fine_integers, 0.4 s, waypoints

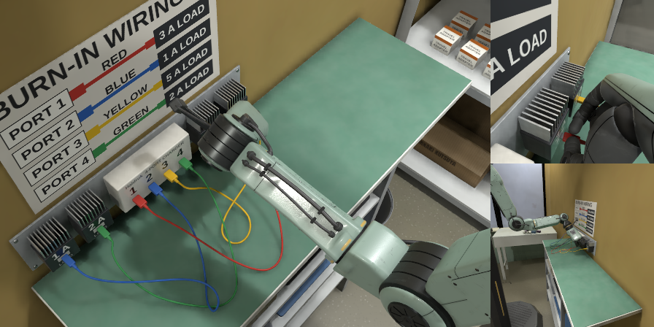R 354 -532 81, 33 -31 -89, -78 -62 -7, 0, tips 21 42 129, 24 68 133, 8 54 76, -14 51 67. Base. Camera 443 101 928, -12 -55 -82, -98 21 0
35404,-53226,8109,26242,-12953,6684,0,2126,4236,12891,2432,6769,13264,832,5432,7613,-1356,5137,6729,0,0,0

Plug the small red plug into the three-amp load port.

35855,-53535,8100,26257,-12918,6715,0,2669,6430,11587,2930,4543,11739,833,5430,7622,-1357,5158,6809,3,0,1
